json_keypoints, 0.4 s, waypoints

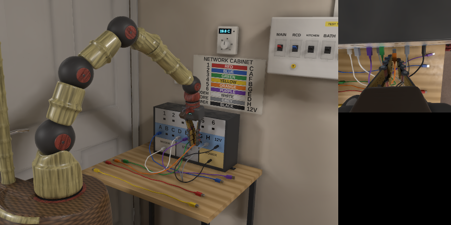R 668 -205 140, 17 -1 -98, -8 -100 -1, 13. Camera -710 -880 678, 83 49 -25, 51 -86 1
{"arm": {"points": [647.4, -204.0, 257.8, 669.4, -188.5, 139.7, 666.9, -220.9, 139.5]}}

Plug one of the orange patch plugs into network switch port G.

{"arm": {"points": [656.9, -206.2, 258.0, 678.9, -195.8, 140.0, 677.5, -215.7, 139.7]}}
